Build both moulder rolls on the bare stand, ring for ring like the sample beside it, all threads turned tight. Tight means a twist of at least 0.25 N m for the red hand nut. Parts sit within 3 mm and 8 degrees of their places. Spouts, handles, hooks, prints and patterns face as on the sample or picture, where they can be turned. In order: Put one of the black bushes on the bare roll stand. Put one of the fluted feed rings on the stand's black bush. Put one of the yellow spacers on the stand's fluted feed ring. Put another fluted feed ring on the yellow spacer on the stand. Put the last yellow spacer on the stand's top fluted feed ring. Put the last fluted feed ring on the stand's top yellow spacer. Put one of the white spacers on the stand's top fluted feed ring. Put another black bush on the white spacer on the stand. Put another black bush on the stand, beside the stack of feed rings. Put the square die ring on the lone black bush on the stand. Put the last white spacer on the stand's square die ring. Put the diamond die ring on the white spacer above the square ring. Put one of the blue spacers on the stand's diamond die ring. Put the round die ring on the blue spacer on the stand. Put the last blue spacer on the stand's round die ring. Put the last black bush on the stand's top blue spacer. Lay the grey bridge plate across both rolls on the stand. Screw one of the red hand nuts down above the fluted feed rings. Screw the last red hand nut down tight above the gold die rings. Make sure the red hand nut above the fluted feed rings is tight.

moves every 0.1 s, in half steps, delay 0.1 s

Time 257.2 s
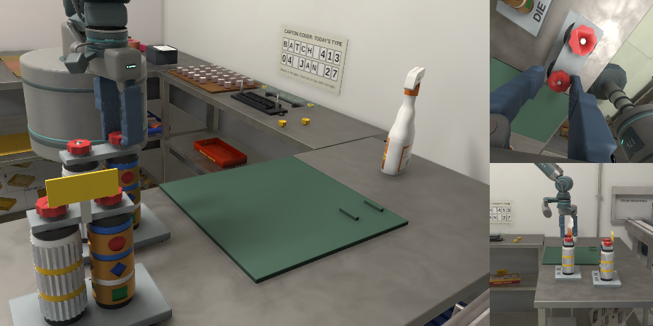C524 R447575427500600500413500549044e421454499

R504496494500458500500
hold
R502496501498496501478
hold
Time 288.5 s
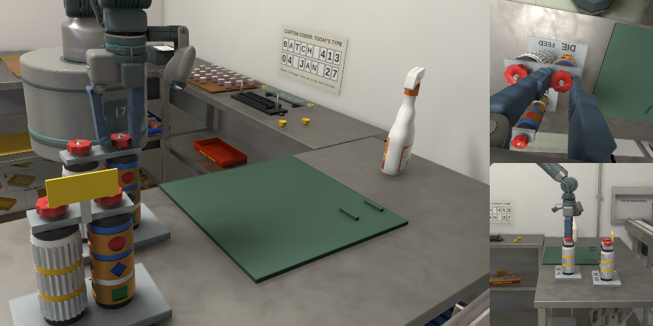C524 R455576425500600500593500536032e426458498

R500502494499550502500
R499500496500536502500
R498500498500524502500
R498500498500518502500
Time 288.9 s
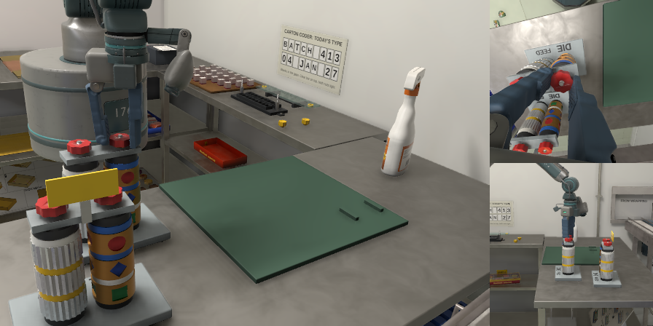C524 R455576424500600500599500510032e426458497

hold
hold
R498500496500530502500
R498500494500552502500
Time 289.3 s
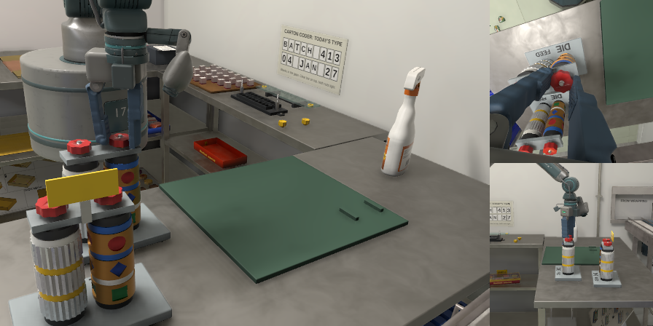C524 R455576424500600500600500506032e426458497

R496500492500564502500
R495500492498564500500
R495500497498552500500
R496500499498538501500
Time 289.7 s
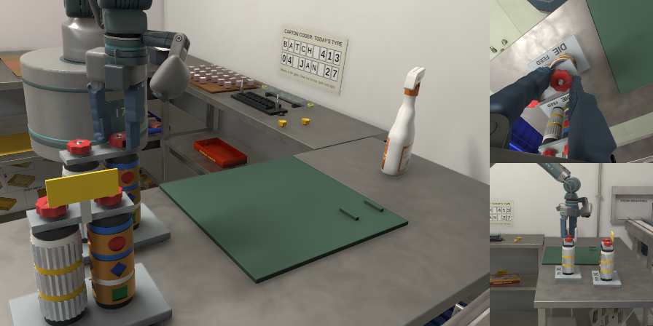C524 R455576422500600500595501468035e426459496

R496500499498524501500
R496500501500518500500
hold
hold
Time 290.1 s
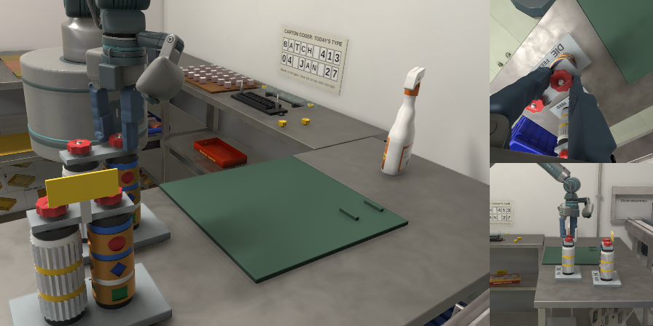C524 R455577422500600500591501459035e426459496

R497500503498506501510
R497500503498506501509
hold
hold
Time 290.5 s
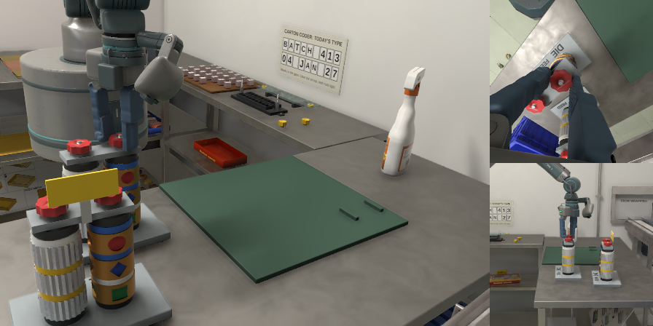C524 R455577422500600500591500458045e426459496

R497500504
R499498503
R501492502
R501478502
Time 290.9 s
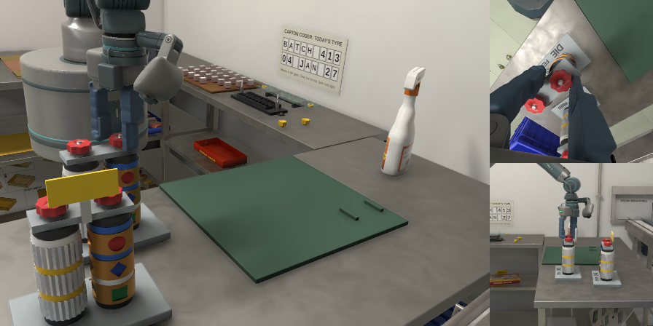C524 R455576422499600500590501457044e426459496

R500462500500498500500
R493452499500484500500
R480454494500468500500
R461470484500454500500
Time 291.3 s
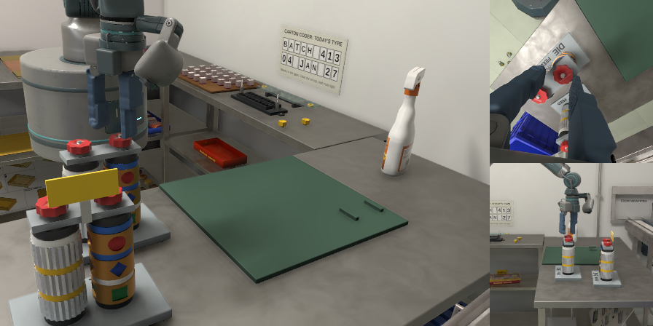C524 R453569421499600500594501467044e424456498

R448490478500446500500
R447504479500450500500
R457506482500458500500
R471504490500474500500
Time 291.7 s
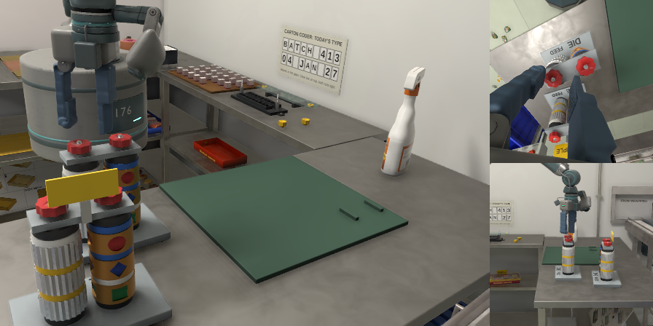C524 R443568416500600500600500500044e419457496

R482502494
R490498500
hold
hold
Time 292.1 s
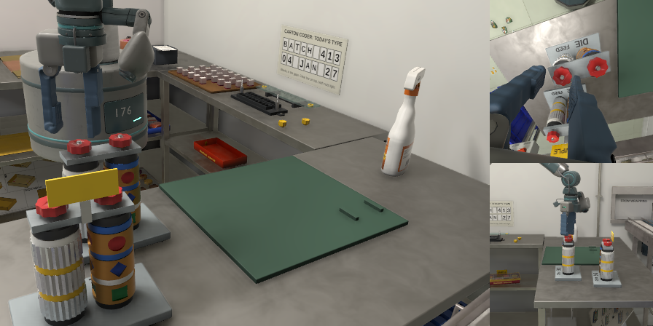C524 R441569415500600500600500505044e418458495

hold
R502508502500498500500
R502518500
R502530500
R500532500498500500500
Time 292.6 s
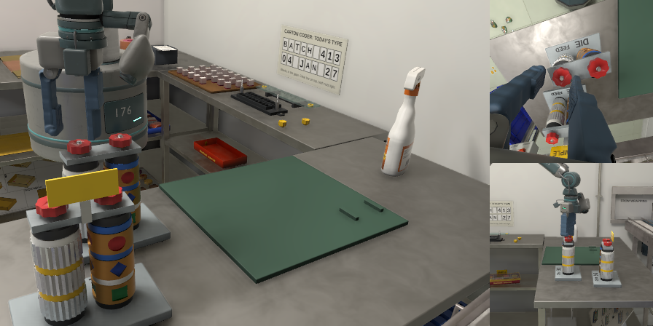C524 R441572415499600501600501506044e419459494

R500526502
R498512504
R496504504
R492498504
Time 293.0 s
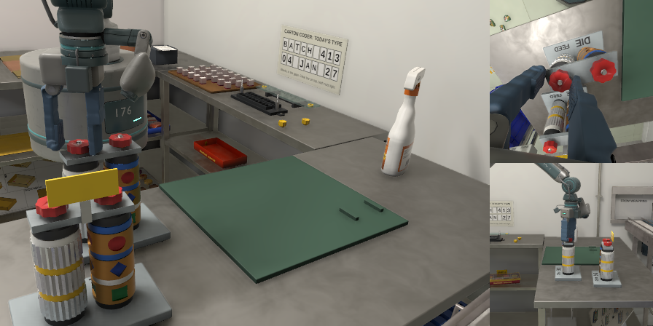C524 R441576415499600500600501506044e419461493

hold
R496496502
R496496502500500502478
hold
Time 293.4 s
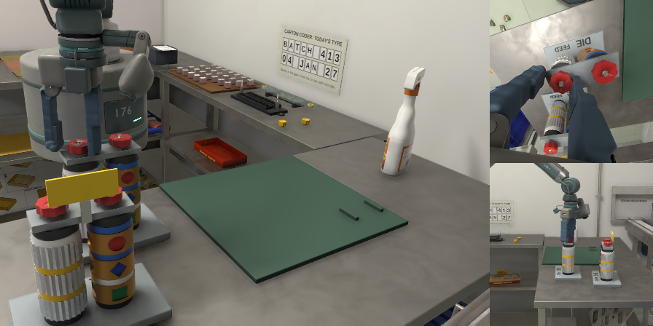C524 R441577415499600500600501506044e419461493

hold
hold
hold
hold
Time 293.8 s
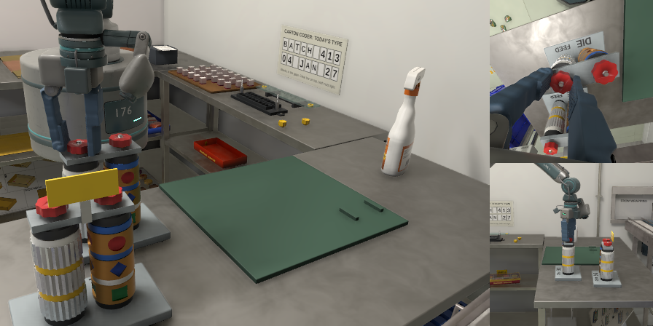C524 R441577415499600500600501506032e419461492

R496496502500500500500
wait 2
R496498500500508500500
R496502500500516500500
R496502498500524500500
R496502498500530500500
